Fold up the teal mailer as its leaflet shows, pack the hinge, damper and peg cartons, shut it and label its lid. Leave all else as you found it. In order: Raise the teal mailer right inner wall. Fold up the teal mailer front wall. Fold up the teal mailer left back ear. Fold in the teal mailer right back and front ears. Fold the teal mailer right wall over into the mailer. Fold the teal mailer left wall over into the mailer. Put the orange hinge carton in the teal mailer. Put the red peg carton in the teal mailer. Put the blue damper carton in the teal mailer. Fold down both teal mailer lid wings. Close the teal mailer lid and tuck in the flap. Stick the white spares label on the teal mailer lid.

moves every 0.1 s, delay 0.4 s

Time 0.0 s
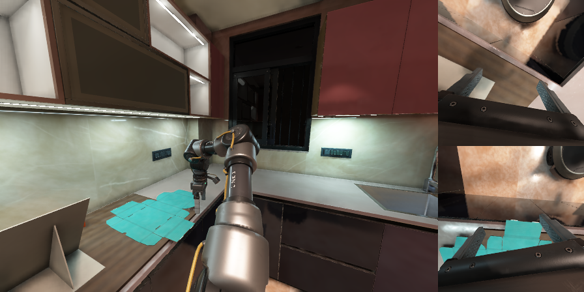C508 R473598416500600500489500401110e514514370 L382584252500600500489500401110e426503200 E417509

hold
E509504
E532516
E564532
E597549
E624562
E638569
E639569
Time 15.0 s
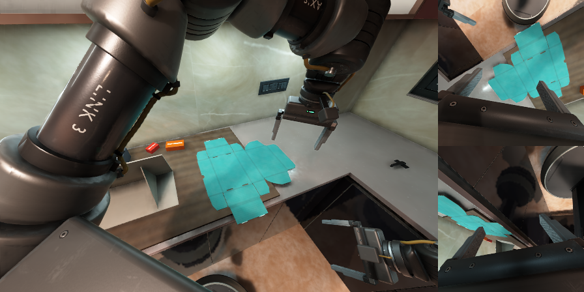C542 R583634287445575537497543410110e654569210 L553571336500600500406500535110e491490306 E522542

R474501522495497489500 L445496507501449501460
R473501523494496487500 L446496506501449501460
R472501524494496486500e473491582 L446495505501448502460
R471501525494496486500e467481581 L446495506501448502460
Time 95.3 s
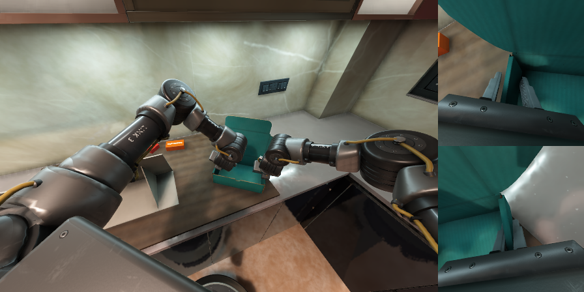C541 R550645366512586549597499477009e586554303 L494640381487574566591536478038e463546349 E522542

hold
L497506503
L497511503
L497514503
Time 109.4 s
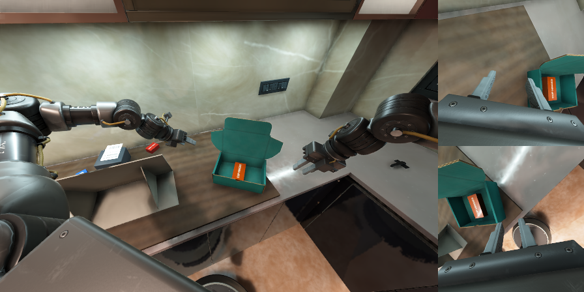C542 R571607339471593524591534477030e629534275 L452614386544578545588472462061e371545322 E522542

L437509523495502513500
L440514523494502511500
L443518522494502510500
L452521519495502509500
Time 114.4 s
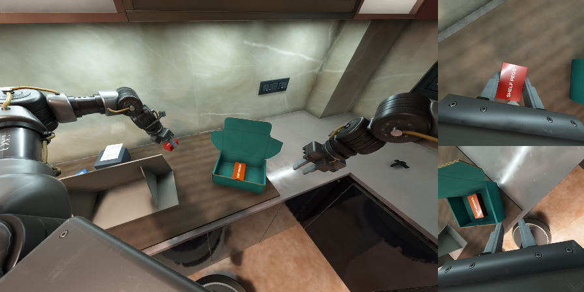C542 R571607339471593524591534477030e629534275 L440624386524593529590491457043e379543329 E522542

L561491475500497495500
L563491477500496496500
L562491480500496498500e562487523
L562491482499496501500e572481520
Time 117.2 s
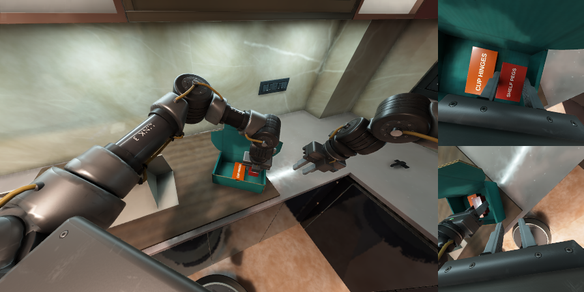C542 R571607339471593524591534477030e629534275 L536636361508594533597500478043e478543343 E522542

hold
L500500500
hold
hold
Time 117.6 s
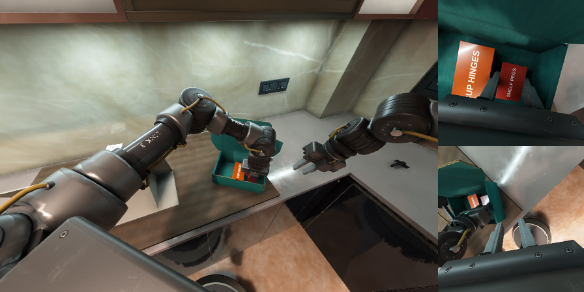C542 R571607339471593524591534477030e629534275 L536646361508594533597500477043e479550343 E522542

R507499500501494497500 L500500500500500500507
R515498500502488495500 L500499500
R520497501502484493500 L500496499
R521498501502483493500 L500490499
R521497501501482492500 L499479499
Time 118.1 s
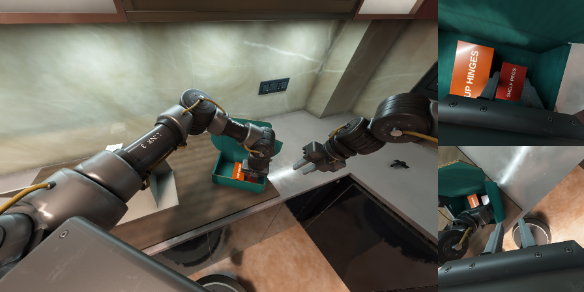C542 R571607339471593523591534478030e629534275 L536647361508594534597500477043e479551343 E522542

R521497501501482493500 L499467498
R520497501501482493500 L499455497
R521497501501482493500 L496449498500499499500
R521498501501483493500 L483454499499497492500e461468510
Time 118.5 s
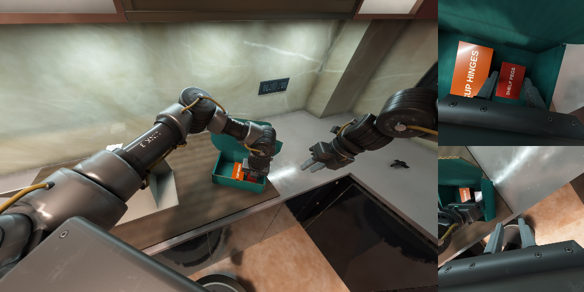C542 R580606339476595519597524504030e628530274 L536643361508594534597500477050e478548343 E522542

R521497501501483494500 L466465502499495483500e430478519
R519497502500482494500 L449480506498493477500
R518497502500482494500 L439492509497492475500
R519497502500482494500 L434499512496492478500
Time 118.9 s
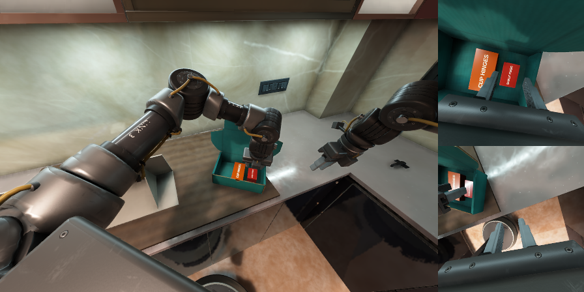C542 R587605340480597516595516526030e627527274 L535626360510594534598498478050e475538344 E522542

R521497501500482494500 L434500514496491483500
R522498501499482494500 L436500516496491489500e412516483
R523498500499482495500 L436500519497491495500e427509478
R522498501499481495500 L435500523497491500500e439505476
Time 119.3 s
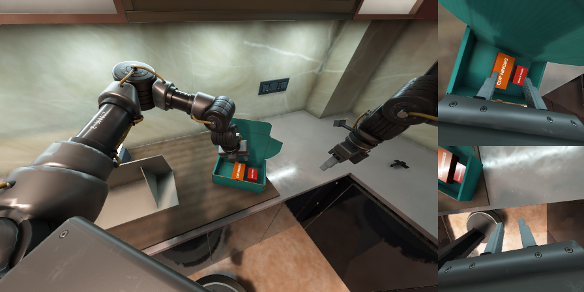C542 R596604341484598512587508549030e626524274 L515618362535587534594467488050e441535350 E522542

R521498501499481495500 L433501524497490503500e450502476
R519497502499483496500 L433501524498490506500e461499478
R519497501499485496500 L432501524498489509500e468497480
R517498501499486497500 L432500523498489510500e476497483
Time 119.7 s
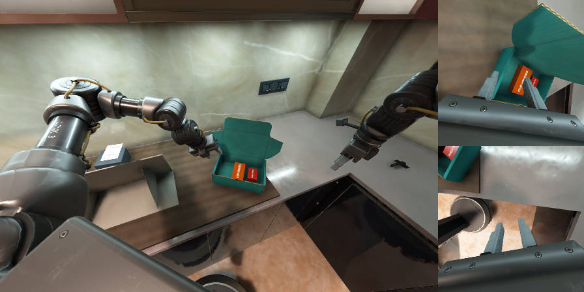C542 R606603342490599507569502572030e622520276 L484618370541584536589455503050e396543341 E522542

R513499500498488497500 L432500521498489511500e479496484
R508500500499493498500 L430500518497489512500e481497485
L429501515497488512500e483498486
R501500500 L429501511497488511500e484499486
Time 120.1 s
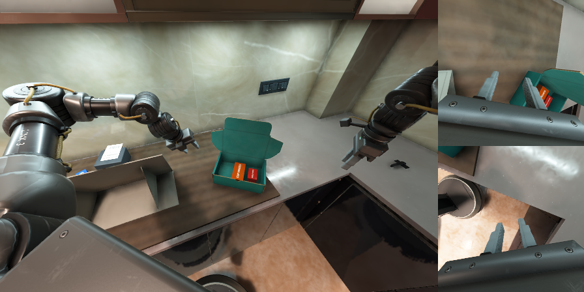C542 R614602342494600504551500586030e619518278 L456619379527589538592465518050e382542332 E522542

L428500508497489511500
L428500504496489511500
L428501500496488511500
L429502498496488511500
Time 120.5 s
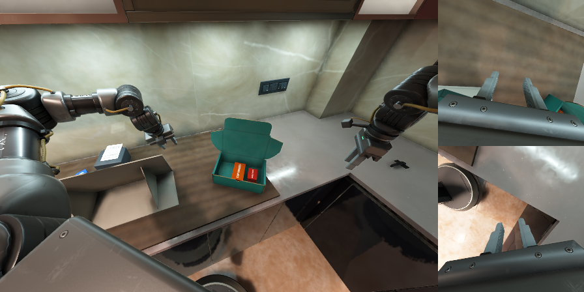C542 R616602342495600502546500589030e617518279 L431619384509593537592478532050e376542327 E522542

L432503496496489510500
L440504495497491509500
L450505495498492508500
L466509497498494506500
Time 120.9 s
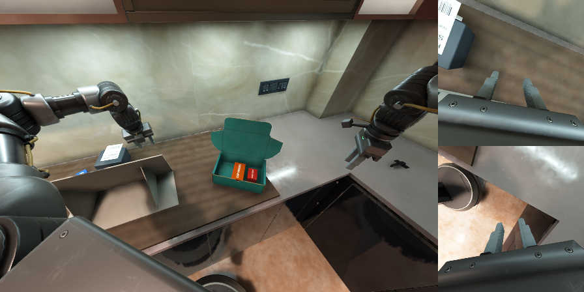C542 R616602342495600502546500589030e617518279 L398620385489595530587495549050e368544319 E522542

L480512498e499502499
L491510499500499502500e500499500
Le500499500
hold
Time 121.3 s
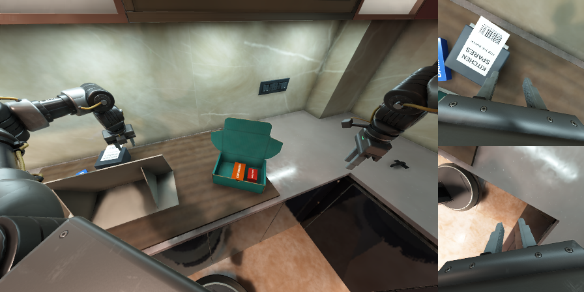C542 R616602342495600503546500589030e617518279 L378622383477594525581505558050e365546315 E522542

hold
hold
B500500505
B500500518
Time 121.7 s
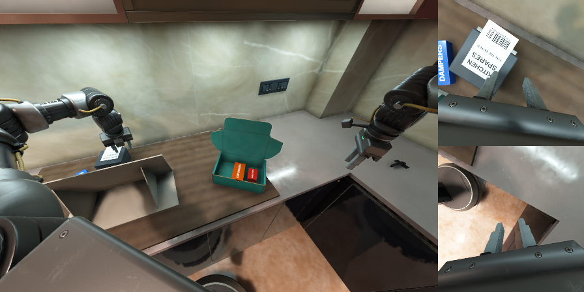C542 R616602342495600502546500589030e617518279 L375625382475594524580507559050e364546315 E522542

R499499500 L499500500 B500500536
R497499501 L497501499 B500500552
L496501499 B500500559
R497499501 B500500559
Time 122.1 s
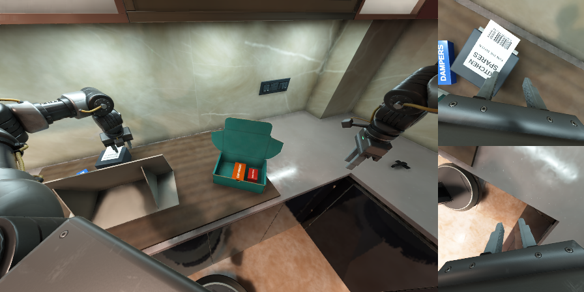C542 R616602342495600502546500589030e617518278 L375625382474594524580507559050e365546316 E522542

B500500548
B500500533
R504501498 L503498500 B500500513
R504501498 L504498501
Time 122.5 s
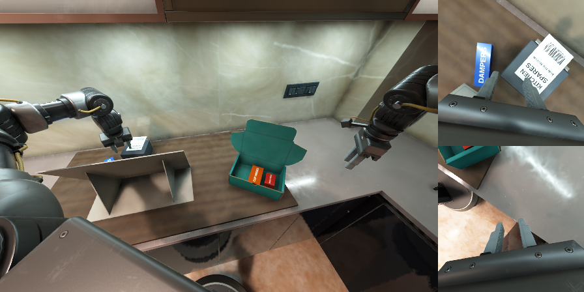C542 R615602343495600502546500589030e618518279 L375625382475594524580507559050e365546314 E522542

hold
L501500500
hold
hold
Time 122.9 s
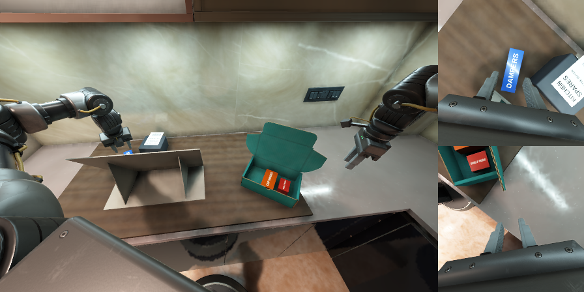C542 R616602343495600502546500589030e617518280 L375625382475594524580506559050e364546314 E522542

hold
hold
hold
L497516502501500498512
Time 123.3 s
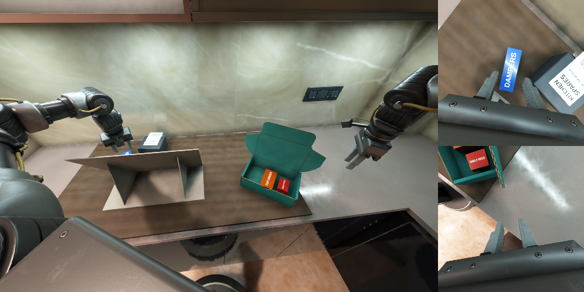C542 R616602343495600502546500589030e617518279 L375625382475594524580507559050e365546315 E522542

L494533504503500496500
L493543505503500496500
L494543506502500497500
L496536505
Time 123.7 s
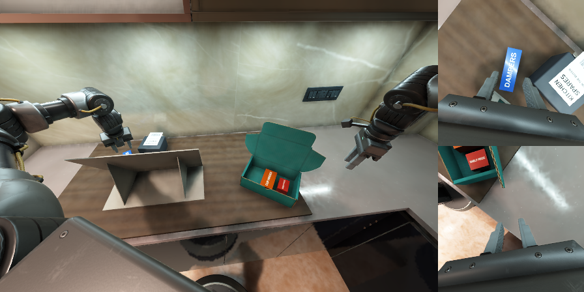C542 R615602343495600502546500589030e617518279 L375625382475594524580506559050e364546315 E522542

L498526503501500499500
L500514501
hold
L500500500
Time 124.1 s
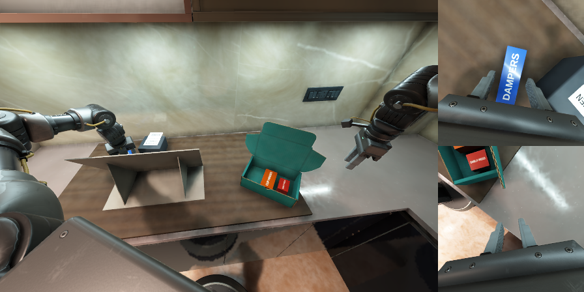C542 R616602343495600503546500589030e618518279 L372642384479594526580501560062e364551315 E522542

L500500500
hold
hold
hold
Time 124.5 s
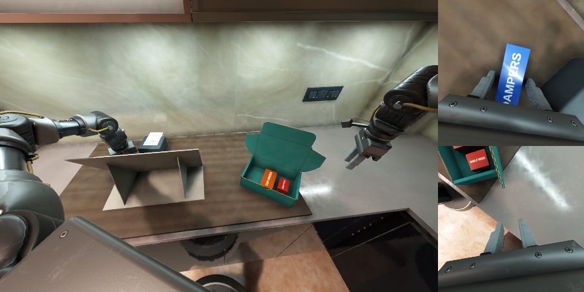C542 R616602343495600503546500589030e617518279 L372647385479594527580500560062e365553316 E522542

hold
hold
L501500500500500500478
hold
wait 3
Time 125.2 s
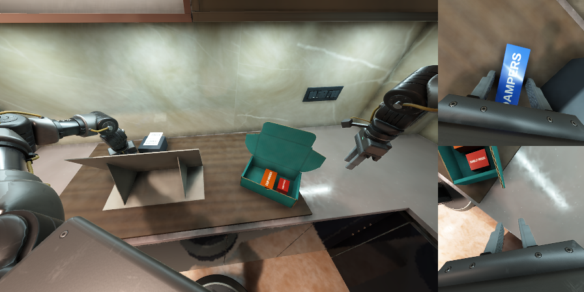C542 R615602343495600502546500589030e617518279 L372647385480594527580500560060e365553316 E522542

hold
L500497500500500500497
L500494500
L500486499
L500477499
L500465500
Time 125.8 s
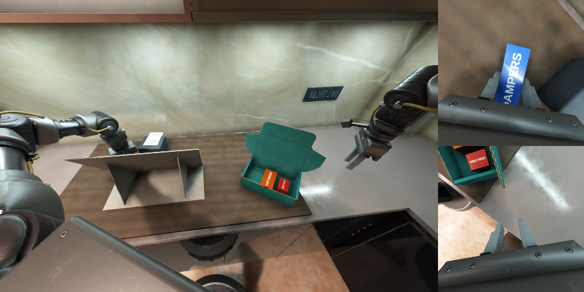C542 R615602343495600502546500589030e617518279 L372647385479594527580500560042e365553316 E522542

L502456501
L514451505500502498500
L528452509499503496500
L544460516498505493500
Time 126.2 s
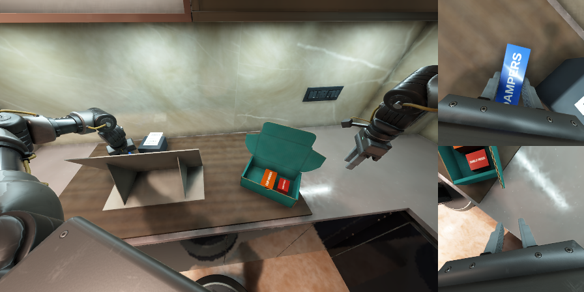C542 R615602342495600502546500589030e617518279 L372642385480594527580500560041e364552315 E522542

L556470520498506491500e524481525
L562478521498507490500
L565480520498508489500e528480524
L566482516498508488500e528482522
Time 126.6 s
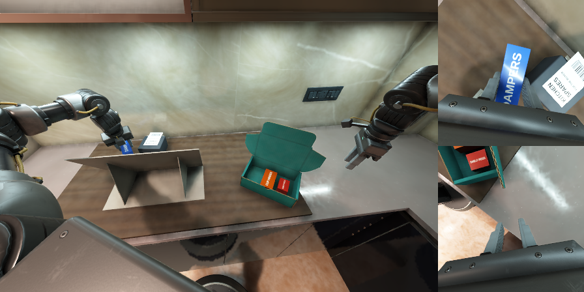C542 R616602343495600502546500589030e617518279 L377624387483595528582498558041e364547315 E522542

L566483512499507488500
L567486507499507488500
L568489501499507488500
L567492493500507489500
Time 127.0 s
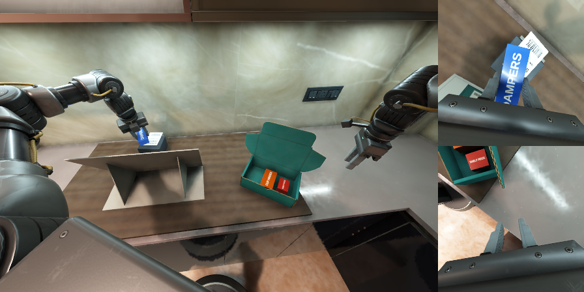C542 R615602342495600502546500589030e617518279 L401613395499597526586488550041e374540324 E522542

L567496484500506489500e510500507
L565499477500507490500e509504507
L562502471500507492500
L560504468502508495500
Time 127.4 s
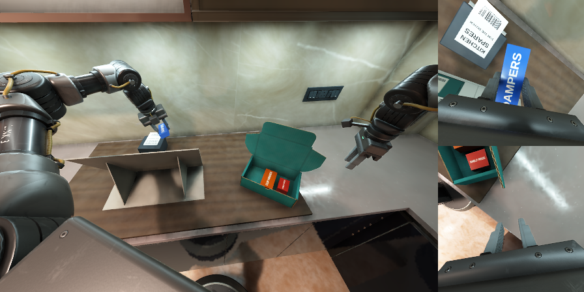C542 R615602343495600502546500589030e617518279 L429607399517596524587474541041e384536332 E522542

L559505467503509497500
L559506468505511500500
L559505470506512502500
L560505472506514505500e548492519
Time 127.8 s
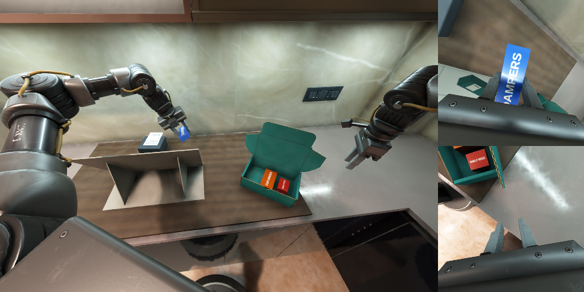C542 R615602343495600502546500589030e617518279 L458607390533592522587462532041e390538337 E522542

L560505474507515507500e558487518
L560504476508516509500
L561504476508517510500
L561504478508518511500
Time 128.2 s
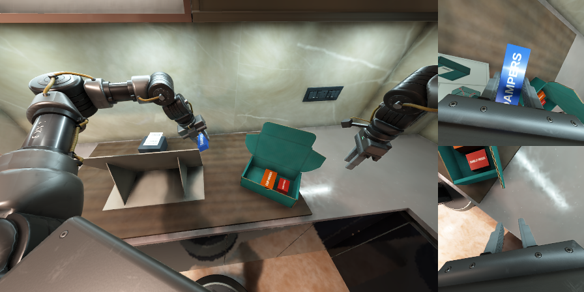C542 R615602343495600502546500589030e617518279 L480609379535591523590461518041e399539342 E522542

L560505479508518511500e580486498
L559506481508518512500e582486491
L556507482508518512500e578490485
L547511485507515511500
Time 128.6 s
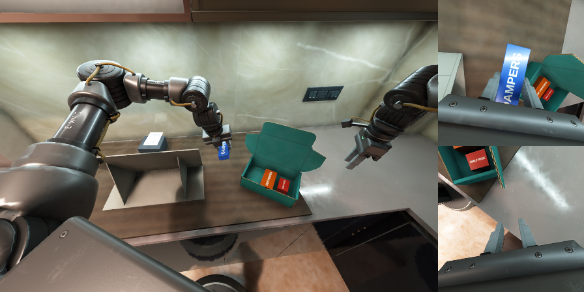C542 R615602343495600502546500589030e617518279 L508611369528593525596474490041e433533350 E522542

L537516488505512508500
L522520493502507505500
L509520497501503502500
L501513500
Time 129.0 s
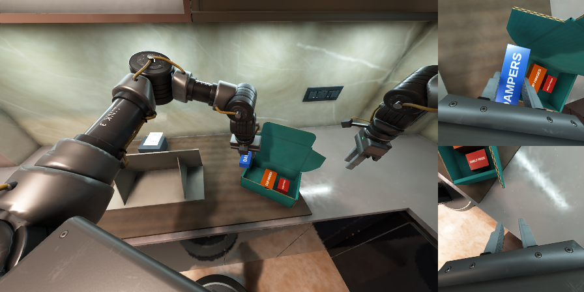C542 R615602343495600502546500589030e617518279 L529614363520594528594490466041e458529347 E522542

L499505500
hold
hold
hold
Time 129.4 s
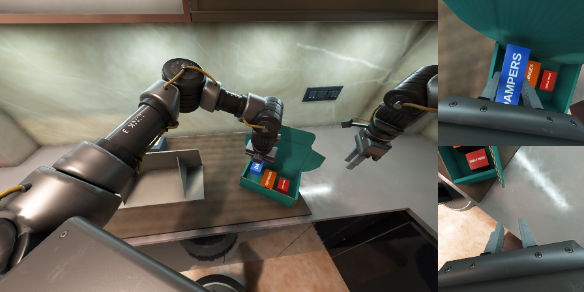C542 R615602343495600502546500589030e617518279 L540623359515594530589500455041e474534343 E522542

L501512502
L501526504500501500500
L501537504
L502538504
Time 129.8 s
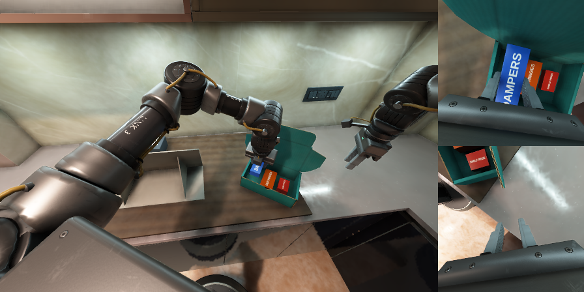C542 R615602343495600502546500589030e617518279 L540623359515594531589500455041e474534343 E522542

L502535502
L502529501
L500521500
L500515501
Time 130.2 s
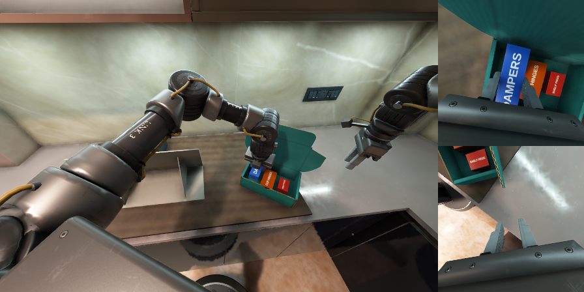C542 R615602343495600502546500589030e617518279 L541634361515594530589500455041e476544344 E522542

L500508500
hold
hold
R500500500500500500510 L500501500500500500506
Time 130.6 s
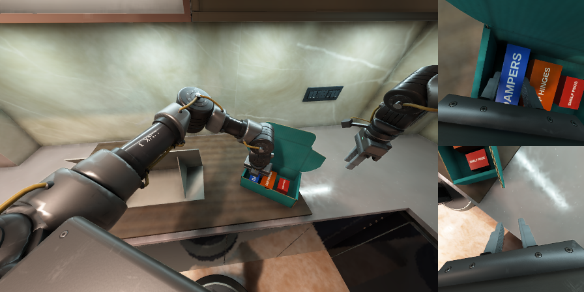C542 R615602343495600502546500589030e617518279 L541645362515594530589500455041e477551344 E522542

hold
hold
hold
hold
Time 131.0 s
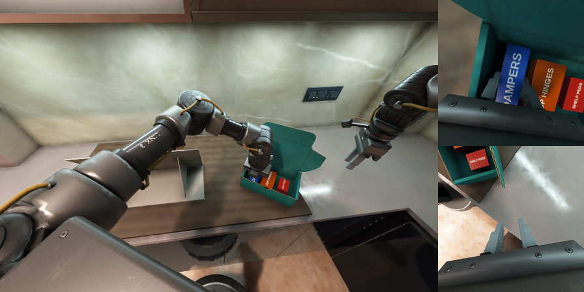C542 R615602343495600503546500589030e617518279 L541646362516594530589500455041e477551344 E522542

hold
L500499500
L500495499
L500485499
L499472498e500476499
L498459498e497468499
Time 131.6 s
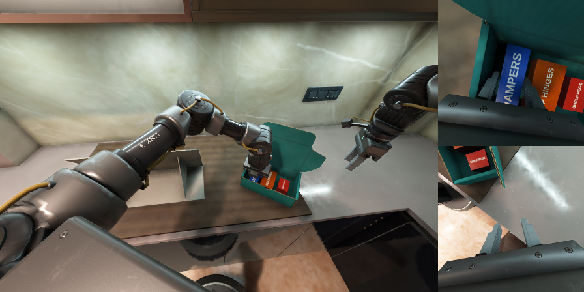C542 R615602343495600503546500589040e617518279 L541646362516594530589500455047e477551344 E522542

L498451497
L491451499499508502500
L477459502498523506500
L468468509497535509500
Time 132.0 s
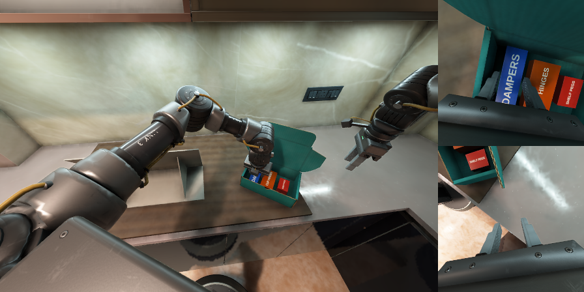C542 R615602342495600502546500589040e617518279 L541639361516594531589500455047e476543344 E522542

L468475517497541510500
L472480523497542511500
L476483527497542511500
R497502502 L479484528496542510500e497483495
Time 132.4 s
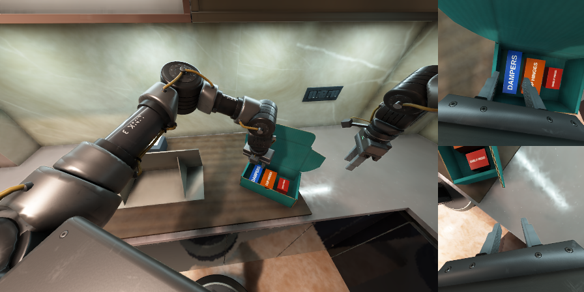C542 R615602343495600503546500589040e617518279 L537622361516595527582502443047e469533345 E522542

R489504506 L479485529496542508500e502482493
R482505510 L482486530496541507500e512490493
R479505512499500500500 L487486532496540506500e524502494
R479505512 L500489531496534505500e541513491
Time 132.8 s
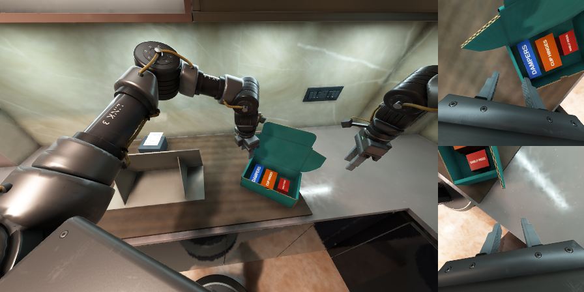C542 R616602343495600502546500589040e617518279 L525613369514598514537508407047e459524345 E522542

R480507511 L514494528497525504500e559524485
R482508510 L526499517499516503500e560529482
R482509510 L530505500e545524484
R482508509 L526509490
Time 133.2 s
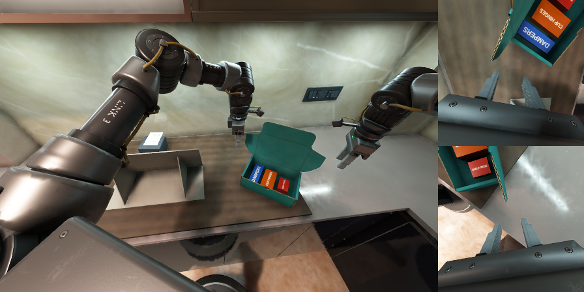C542 R608604346495600502546501589040e612520284 L517606383507600500473502404047e468522342 E522542

R481508508500499500500 L518511489500500500500
R486505506 L511508493
R493503504
hold
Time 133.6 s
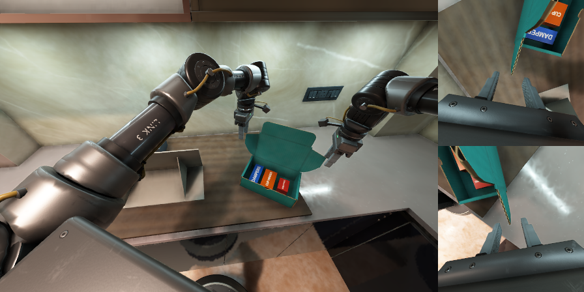C542 R601607350495600502546501589040e607522287 L525606388504600496455498411047e484530337 E522542

hold
hold
hold
hold
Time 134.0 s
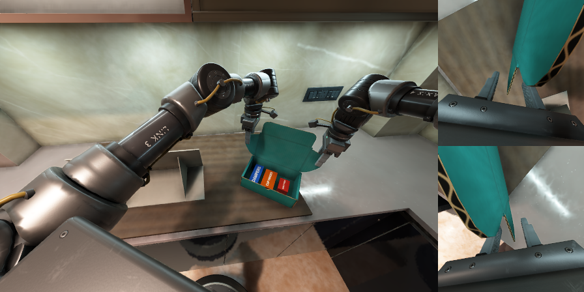C542 R596609353495600501545501589040e604524290 L531610385504600496455498411047e490533335 E522542

R499499500
L499500500
L499500500
hold
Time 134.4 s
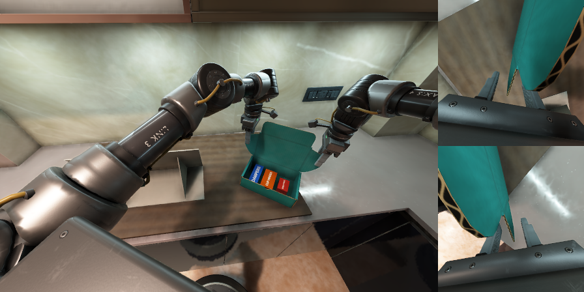C542 R596610353495600502545501589040e604524291 L531610385504600496455498411047e489533335 E522542

hold
R500499500500501500460 L501500501500500500460
L502500501500501500460
L501500500500501500460
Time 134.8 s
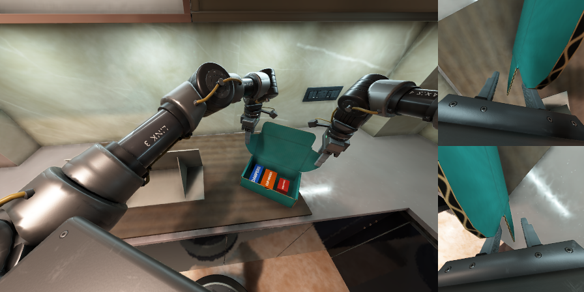C542 R596609353495600502545501589040e604524291 L531610385504600496455498411047e489533335 E522542

R500500499500501500500 L500500499500499500464
R499500498500506500500 L499499498500494500500
R497500496500513500500 L498499496500487500500
R495500494500524500500 L497499492500477500500
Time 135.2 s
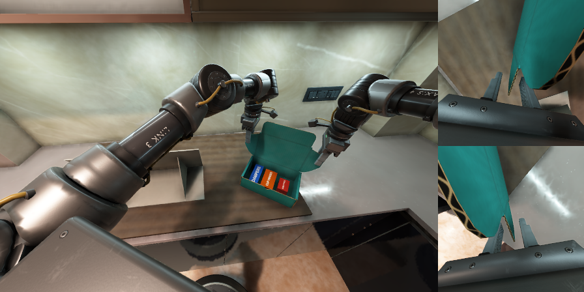C542 R596609353495600502546501589026e604524290 L531610386504600496454498411029e490533335 E522542

R492500492500534500500 L497499489500467500500
R489500491500542500500 L499499486500458500500e478494511
R486500492500547500500e507500496 L501499484500453500500e479491508
R484500494500548500500e500499499 L503499483500451500500e486490505
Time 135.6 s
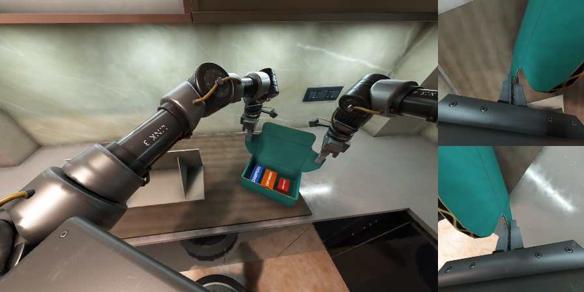C542 R595609351495600502562501579002e606524289 L530610384504600497471499404002e487532337 E522542

R483500496500549500500e495496502 L506499483500450500500e494492501
R483500499500548500500e490496505 L508500485500452500500e501495499
R485500501499544500500e486496507 L509499488500456500500e508496496
R487500503499539500500e487500508 L509499491500461501500e511497493
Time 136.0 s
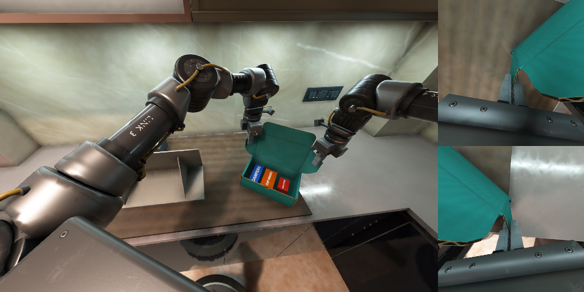C542 R590609348498600504593501536002e609525288 L530609379504600501524500403002e481530339 E522542

R490500503500531500500e489499506 L508500493500469500500e510499495
R493501501503521498500e496496501 L506501496503480498500
R496503498507512496500e504495496 L503503497507490496500
R498506497511506494500 L501505498511497494500
